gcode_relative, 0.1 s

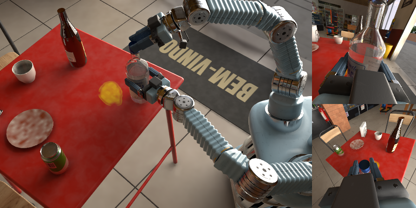R 677 -129 277, 88 7 -47, 8 -100 0, 34. L 684 -133 118, 68 -73 0, -73 -68 0, 81. Camera 608 662 1000, 1 -60 -80, -100 5 -5

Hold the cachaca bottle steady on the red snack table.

T1 G91 G1 X0.2 Y-0.2 Z-0.1 A0.3 B-0.2 C-5.5 S0.1
T2 G91 G1 X0.0 Y0.0 Z0.0 A0.0 B0.0 C0.0 S70.8
